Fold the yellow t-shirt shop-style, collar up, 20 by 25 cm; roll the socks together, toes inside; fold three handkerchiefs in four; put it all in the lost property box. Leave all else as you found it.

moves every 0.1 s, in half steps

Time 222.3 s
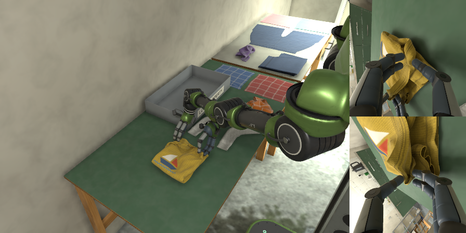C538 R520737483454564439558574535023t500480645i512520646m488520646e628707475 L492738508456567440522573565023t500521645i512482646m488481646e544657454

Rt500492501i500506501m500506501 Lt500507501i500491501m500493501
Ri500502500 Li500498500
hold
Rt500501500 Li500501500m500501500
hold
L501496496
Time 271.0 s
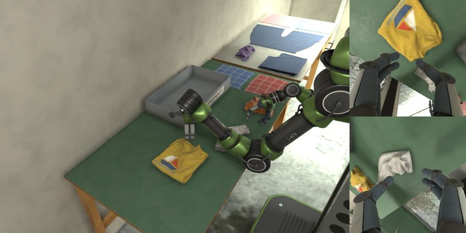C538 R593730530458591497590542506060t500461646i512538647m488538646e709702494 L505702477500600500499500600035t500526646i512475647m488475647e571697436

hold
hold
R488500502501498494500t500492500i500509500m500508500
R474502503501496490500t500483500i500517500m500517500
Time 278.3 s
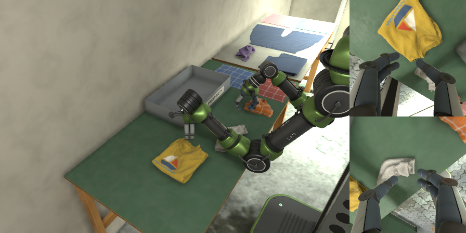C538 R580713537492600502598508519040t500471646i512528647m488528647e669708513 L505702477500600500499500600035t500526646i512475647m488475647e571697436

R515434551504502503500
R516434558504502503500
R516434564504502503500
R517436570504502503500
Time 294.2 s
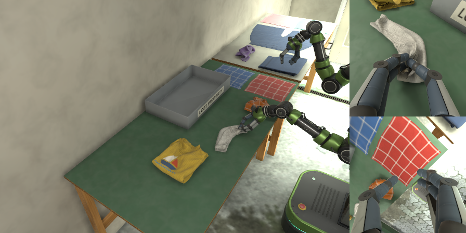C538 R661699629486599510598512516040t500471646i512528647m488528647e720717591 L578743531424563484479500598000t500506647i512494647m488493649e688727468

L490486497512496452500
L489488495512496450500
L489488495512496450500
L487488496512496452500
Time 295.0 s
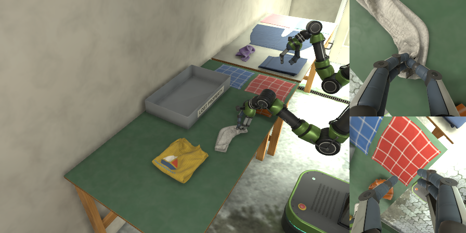C538 R661699629486599510598512516040t500471646i512528647m488528647e720717591 L575740530469595492475500597000t500506647i512495647m488493649e665725481

L487494494514496452500
L487496496514496452500
L487496496514496452500
L487496496514496452500
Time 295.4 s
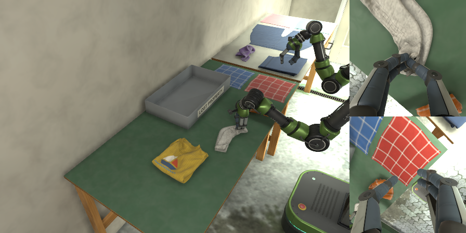C538 R661699629486599510598512516040t500471646i512528647m488528647e720717591 L573740530496600499473500596000t500505647i512495647m488493648e653721484

L487498494514496454500
L487500494514496454500
L487500494516496454500
L487500494516496454500
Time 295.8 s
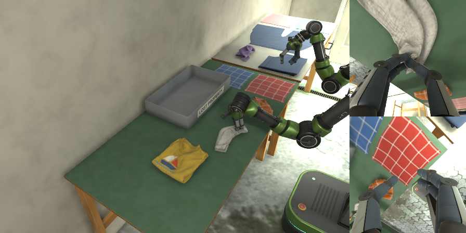C538 R661699629486599510598512516040t500471646i512528647m488528647e720717591 L571740529522597507471500596000t500505647i512495647m488493648e642716484

L489500493516496454500
L489502493516496454500
L489504495516496454500
L489504495516496454500
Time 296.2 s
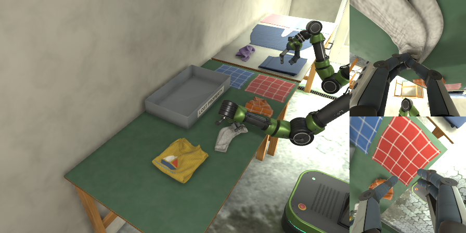C538 R661699629486599510598512516040t500471646i512528647m488528647e720717591 L570740529547587515469500595000t500505647i512495647m488494648e632710483

L489506495516496454500
L489506493516498454500
L489506495516498456500
L494502497512498470500
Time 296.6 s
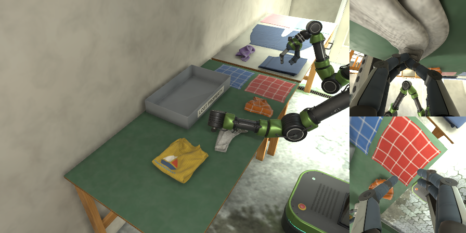C538 R661699629486599510598512516040t500471646i512528647m488528647e720717591 L568741528568570523467500595000t500505647i512495647m488494648e621702482

L498500498506498483500
hold
hold
hold
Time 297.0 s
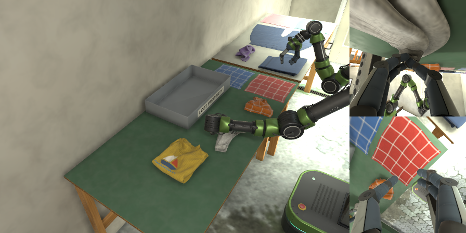C538 R661699629486599510598512516040t500471646i512528647m488528647e720717591 L568741528573564526467500594000t500505647i512495647m488494648e618699482

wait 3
Lt500488494i500508496m500510495
Lt500509499i500489500m500491499
Lt500530500i500468500m500470499
Lt500536501i500461500m500463499
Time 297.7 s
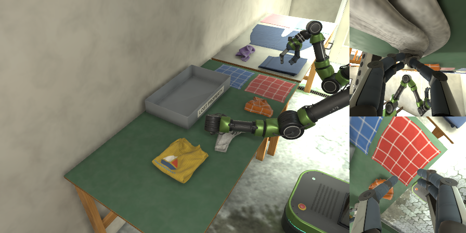C538 R661699629486599510598512516040t500471646i512528647m488528647e720717591 L568741528572564525467500594010t500513646i512486647m488486648e618699482

Lt500532500m500469499
Lt500519498m500482498
Li500493499
Lt500504499
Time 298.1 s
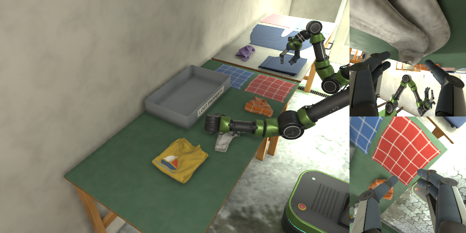C538 R661699629486599510598512516040t500471646i512528647m488528647e720717591 L568741528572564525467500594074t500546645i512455647m488455646e618699482

Lm500499500
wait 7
L496492499
L481482496
L469470494
L462464491
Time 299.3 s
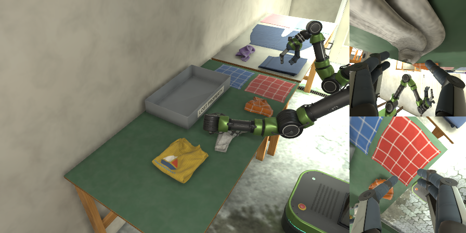C538 R661699629486599510598512516040t500471646i512528647m488528647e720717591 L565740528573564525467500594075t500546645i512454647m488455646e616696482

L464460487
L469458482
L475456479499500506500
L483454476496500515500
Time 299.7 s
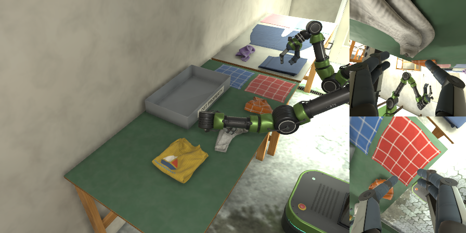C538 R661699629486599510598512516040t500471646i512528647m488528647e720717591 L559733525572564526466500594075t500546645i512454647m488455646e611690481

L488450473493500523500
L494450469489500528500
L498448466490500530500
L501450464490500530500
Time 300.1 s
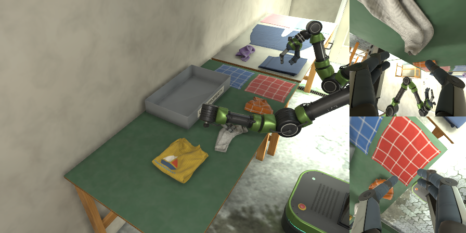C538 R661699629486599510598512516040t500471646i512528647m488528647e720717591 L557726520562575522466500594075t500546645i512454647m488455646e614694480

L505448461490500530500
L509446459489500528500
L512444454487500528500
L516444452487500528500
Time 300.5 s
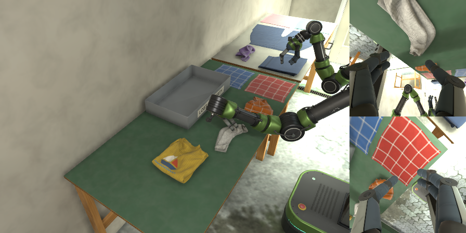C538 R661699629486599510598512516040t500471646i512528647m488528647e720717591 L557718514549585518466500594075t500546645i512454647m488455646e617698478

L522442449489500528500
L522448451491500525500
L518462465494500519500
hold
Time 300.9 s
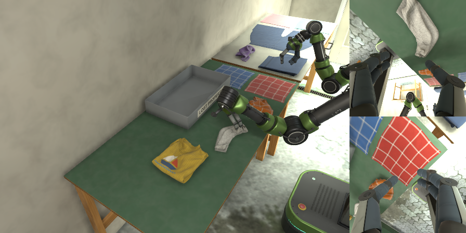C538 R661699629486599510598512516040t500471646i512528647m488528647e720717591 L560710507537592514466499594075t500546645i512454647m488455646e620702476

hold
hold
hold
hold
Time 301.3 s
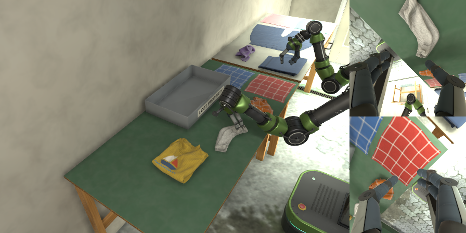C538 R661699629486599510598512516040t500471646i512528647m488528647e720717591 L560709505534593513466499594075t500546645i512454647m488455646e621702475

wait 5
R502496500 L504494499
R502484500e498484500 L504482499e498484502
R502466500e500468500 L504464499e498466502
R504448499e498450502 L502446500e498448502
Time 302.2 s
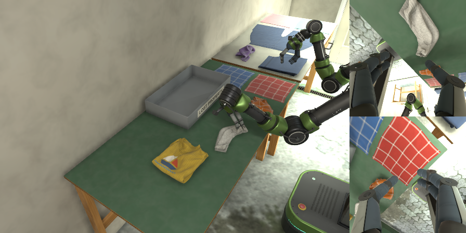C538 R661697629486599510598512516040t500471646i512528647m488528647e720715591 L560707505534593513466499594075t500546645i512454647m488455646e621700475

R504434499e493440507 L502432500e494440503
R504434499e495440507 L502434500e496440502
R502436500e495440505 L502436502e496442502
R502442500e496442502 L504442501e498444502
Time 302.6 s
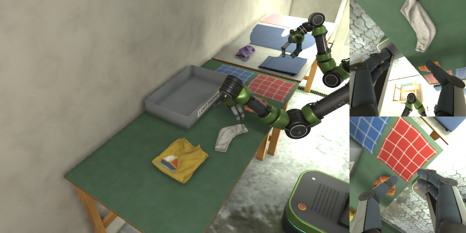C538 R661687629486599510598512516040t500471646i512528647m488528647e719705592 L560698505534593513466499594075t500546645i512454647m488455646e620691475

R502444500e498444502 L504444499e498444502
R502444500e500446500 L504444499e500444500
R504446499e502444498 L502446500e500444500
R504454499e507448493 L502454500e504446501
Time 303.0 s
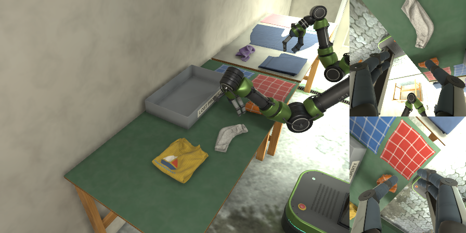C538 R661677629486599510598512516040t500471646i512528647m488528647e719696592 L560688505534593513466499594075t500546645i512454647m488455646e620682475

R504470499e507462493 L502470500e504460501
hold
hold
L502496500
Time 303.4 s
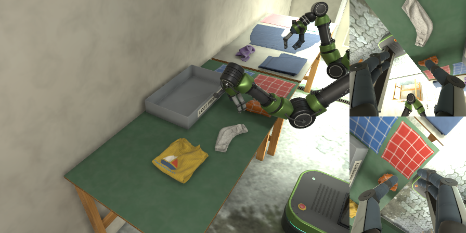C538 R661674629486599510598512516040t500471646i512528647m488528647e720692591 L560684505534593513466499594075t500546645i512454647m488455646e621677475

hold
hold
hold
B500501500
B502506500
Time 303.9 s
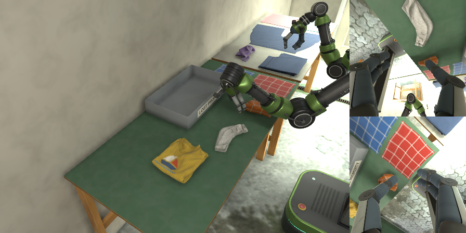C538 R661674629486599510598512516040t500471646i512528647m488528647e720692591 L560684505534593513466499594075t500546645i512454647m488455646e621677475

B504514500
B506524500
B509533500
B511541500
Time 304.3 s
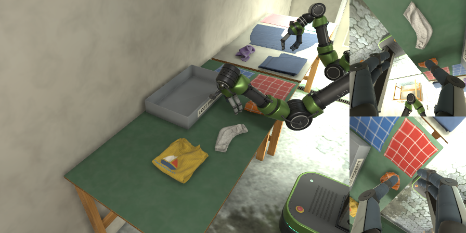C538 R655674624486599509598513516040t500471646i512528647m488528647e713692585 L554684500534593513466500594075t500546645i512454647m488455646e614677470

B513548500
B515555500
B517560499
B517564499
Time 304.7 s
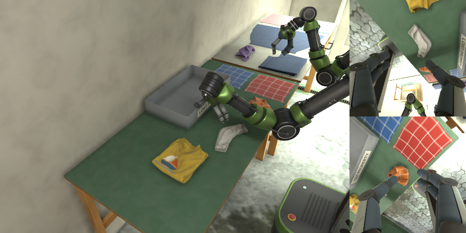C538 R639674612486599510598512516040t500471646i512528647m488528647e696692571 L538684488534593513466499594075t500546645i512454647m488455646e596677456

B518567500
B518569500
R502498498 B519570500
B518569500
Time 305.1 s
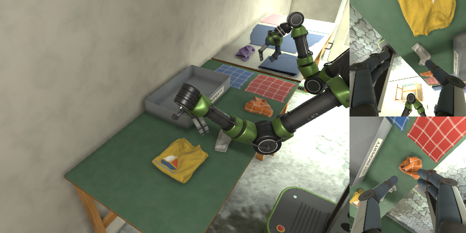C538 R614674591486599510598512516040t500471646i512528647m488528647e673692553 L513684468534593513466499594075t500546645i512454647m488455646e573677438

B518567500
B517563500
B516565506
B518563507
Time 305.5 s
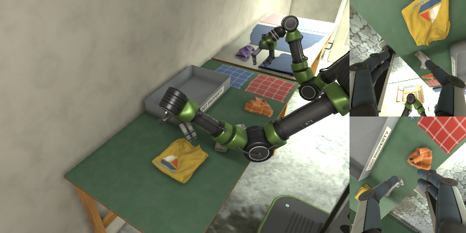C538 R601673578484598509598515516040t500471646i512528647m488528647e652691536 L501680453532594512466500594075t500546645i512454647m488455646e553676421

B519554496
B516542493
B509529497
B503516499
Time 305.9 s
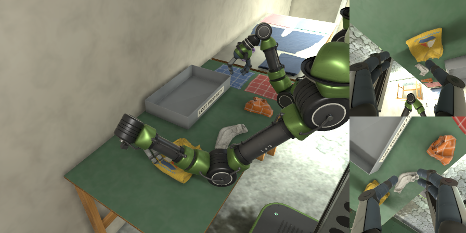C538 R571674561489599511598510516040t500471646i512528647m488528647e637692525 L470688438537592514466500594075t500546645i512454647m488455646e537677410

B499505501
hold
hold
hold
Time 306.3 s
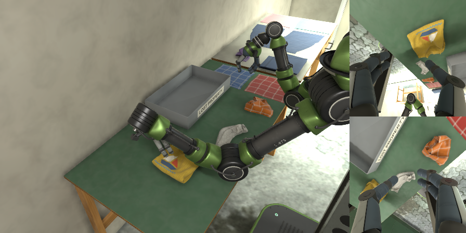C538 R580673563485598510598513516040t500471646i512528647m488528647e637692524 L479682439533593513467499594075t500546645i512454647m488455646e537677409

hold
hold
hold
hold
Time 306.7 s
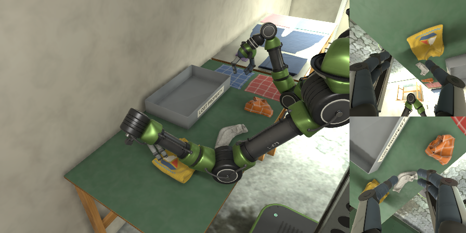C538 R576674562486599510598512516040t500471646i512528647m488528647e636692524 L475684438534593513466499594075t500546645i512454647m488455646e536677408

hold
hold
hold
hold
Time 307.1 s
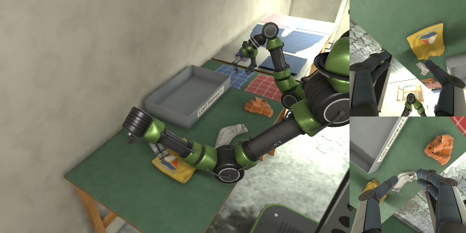C538 R577674562486599510598512516040t500471646i512528647m488528647e636692524 L476684439534593513466499594075t500546645i512454647m488455646e536677408

hold
hold
R507540475498498500500t500493500i500507500m500507500
R506580453496496499500t500485500i500516500m500516500
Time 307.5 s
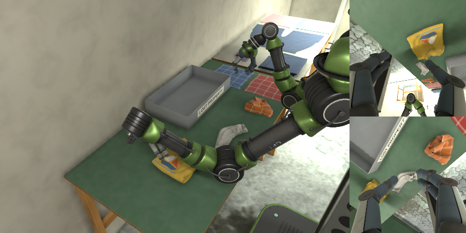C538 R577674561486599510598512516042t500470646i512529647m488529647e636692523 L476684438534593513466499594075t500546645i512454647m488455646e536677408

R505612433496494497500t500481500i500519500m500519500
R505618429496494497500
R507616431496494497500
R508612434496494497500
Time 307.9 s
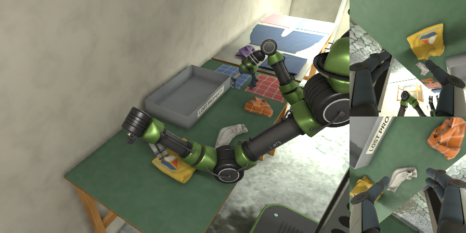C538 R577693550488599507598511519078t500452646i512547647m488547647e648699508 L476684438534593513466499594075t500546645i512454647m488455646e536677408

R506606441496494497500
R507602445494494497500
R506596451494494497500
R507592459494494497500
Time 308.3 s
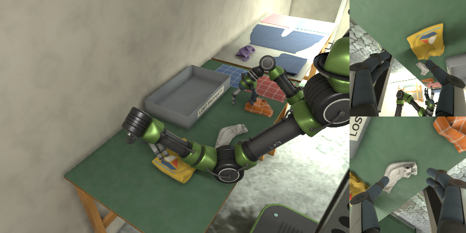C538 R578710541490599503597509522080t500451646i512547647m488548647e659702498 L476684438534593513466499594075t500546645i512454647m488455646e536677409

R504586465496494497500
R504582471496494497500
R503576479496494497500
R504572485494494497500
